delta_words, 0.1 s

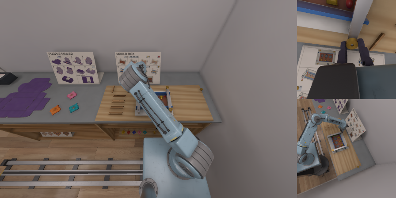R -65 648 611, 0 100 0, -92 0 -39, 25. Base. Head 0 54. Camera 741, 0 81 59, 100 0 0

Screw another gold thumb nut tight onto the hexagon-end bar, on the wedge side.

R right 1 near 5 cw 25 close 9 B500500500
